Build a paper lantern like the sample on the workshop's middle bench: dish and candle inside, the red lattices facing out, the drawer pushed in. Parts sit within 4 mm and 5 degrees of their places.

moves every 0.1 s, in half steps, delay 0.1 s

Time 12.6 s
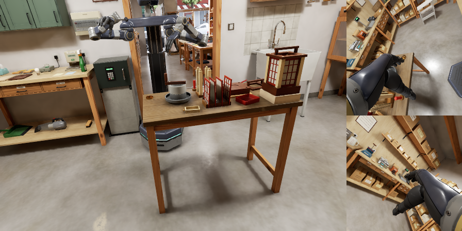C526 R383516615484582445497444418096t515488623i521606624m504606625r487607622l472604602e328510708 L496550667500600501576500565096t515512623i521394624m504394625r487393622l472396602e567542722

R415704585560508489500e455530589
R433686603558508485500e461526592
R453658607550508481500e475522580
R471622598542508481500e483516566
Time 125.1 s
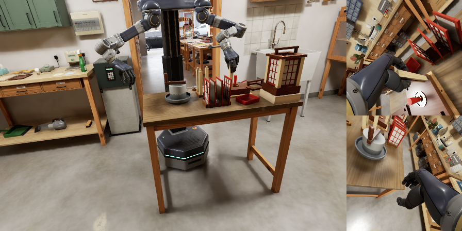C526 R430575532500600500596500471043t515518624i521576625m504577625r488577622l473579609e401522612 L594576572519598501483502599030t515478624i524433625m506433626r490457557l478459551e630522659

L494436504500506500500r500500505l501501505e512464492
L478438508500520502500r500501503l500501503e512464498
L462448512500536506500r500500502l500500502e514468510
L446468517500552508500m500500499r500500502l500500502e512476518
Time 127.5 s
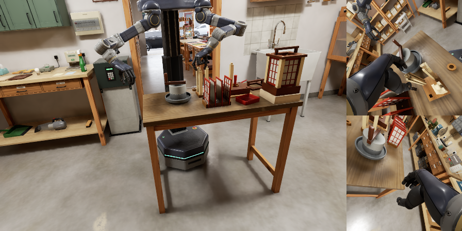C526 R429575532500600500596500471043t515518624i521576625m504577625r488577622l473579609e401522612 L544574583497600500599503514044t515483624i524424625m506424625r490460566l479461560e623519641

L502522502500498500500m500504500
L500528502t500496500i500505500m500504500
L500530502t500496500i500505500m500504500
L500528502i500505500m500504500
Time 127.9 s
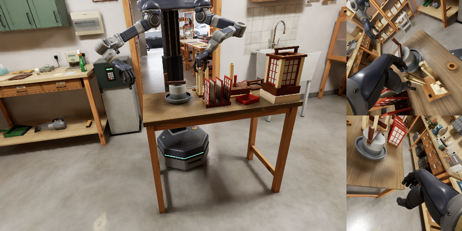C526 R430575532500600500596500471043t515518624i521576625m504577625r488577622l473579609e401522612 L544578583497600500599503515033t515478624i524430625m506429625r490460566l479461560e622522641

L500524504t500496500i500505500m500504500
L502514504t500496500i500505500m500504500
Lt500496500i500505500m500504500
L502500502t500496500i500505500m500504500
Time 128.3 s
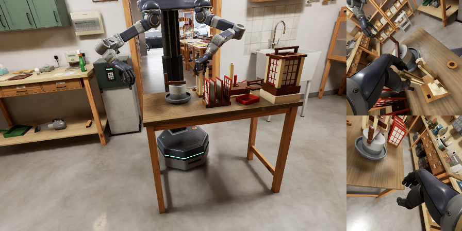C526 R430575532500600500596500471043t515518624i521576625m504577625r488577622l473579609e401522612 L544583583497600500599503515023t515473624i524436625m506434625r490460566l479461560e621524642

Lt500496500i500505500m500504500
Lt500501500i499500500m500504500
Lt500497499i499502499m500501500
Lt501489497i499506498m500503498r500500499l500500498
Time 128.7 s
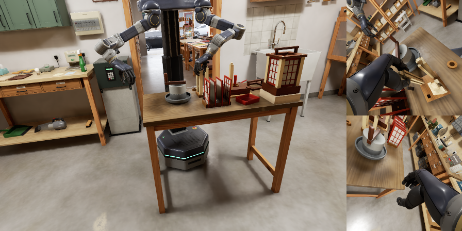C526 R430575532500600500596500471043t515518624i521576625m504577625r488577622l473579609e401522612 L544583583497600500599503515020t515473625i524439626m506438625r490460566l479461560e621524642

Lt502481494i499509497m500505497r500500497l501500497
Lt502479493i499511496m500508496
Lt502480494r500500497l501499497
L500496504r500500497
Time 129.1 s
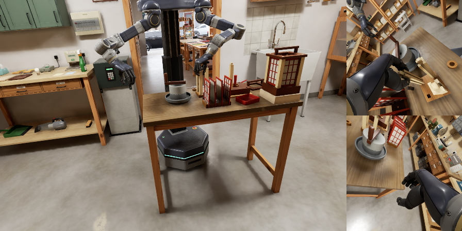C526 R430575532500600500596500471043t515518624i521576625m504577625r488577622l473579609e401522612 L544583583497600500599503515016t514470624i524440625m507438624r490460563l479461557e621524642

L500478504t503481494m499508497l500500498e504484494
L502454502r500500497l500500498e508472490
L502428502e510462488
L500410502r500499497l500499498e510458488
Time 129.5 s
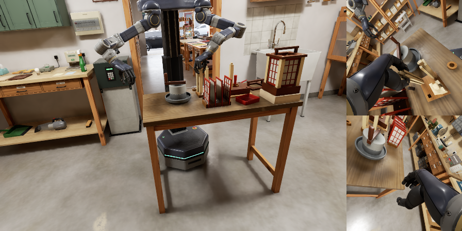C526 R430575532500600500596500471043t515518624i521576625m504577625r488577622l473579609e401522612 L544576583497600500599503515016t514470624i525440625m506438625r490460560l479460554e623519641

L500398502e510452488
L502392504500498500500e510446488
L510390504500494500500r500499498l500499498e512442494
L520394502500490500500e514446504
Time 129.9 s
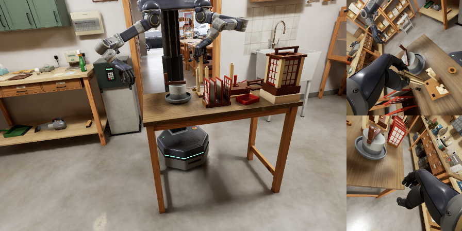C526 R430575532500600500596500471043t515518624i521576625m504577625r488577622l473579609e401522612 L544554583498600499599502516016t514470624i525440625m506438625r490459558l478459552e626507639

L536400500500480500500e520448520
L554406499500470500500r499498499e522448530
L572420499502462500500e529454550
L586436497500454500500e529460562
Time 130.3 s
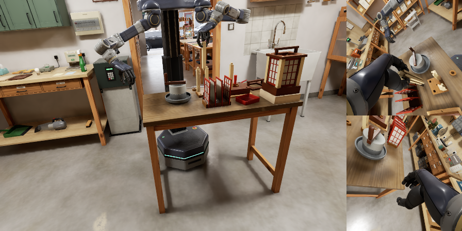C526 R430575532500600500596500471043t515518624i521576625m504577625r488577622l473579609e401522612 L553532582498600499594502534016t514470624i525440625m506438625r490458556l478458551e631496647

L596452495500446500500e527466572
L602466495500442500500e523472576
L606474493500442500500e517476572
L606478493500440500500e511472568
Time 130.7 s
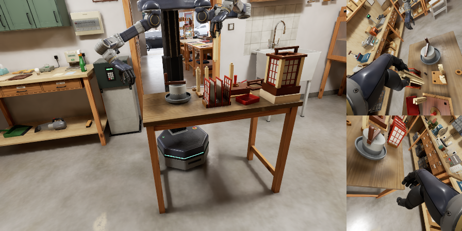C526 R430575532500600500596500471043t515518624i521576625m504577625r488577622l473579609e401522612 L574522581498600498572502569016t514470624i525440625m506438625r490457556l478458551e637489663

L606478493500440500500
L606480495500440498500
L606486495500440498500e499470546
L604498495500442500500e498472538
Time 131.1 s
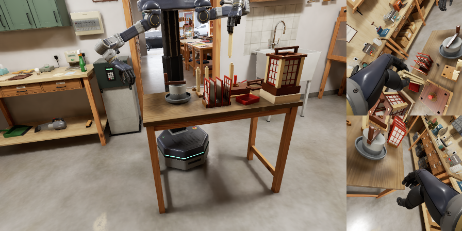C526 R430575532500600500596500471043t515518624i521576625m504577625r488577622l473579609e401522612 L598518579499600498534502594016t514470624i525440625m506438625r490457556l478458551e637483676

L596518495500448500500e498484528
L584542495500454498500
L564562497500464498500
L544576499500474498500t504481494i497510497
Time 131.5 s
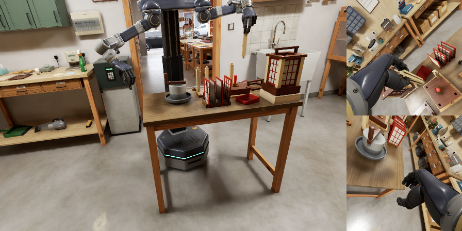C526 R430575532500600500596500471043t515518624i521576625m504577625r488577622l473579609e401522612 L618524578500600498496502600016t514470624i525440625m506438625r490457556l478458551e637483681

L524584500500484498500e504532502
L512586502498492500500e502534498
L504586504e502538500
L502586504
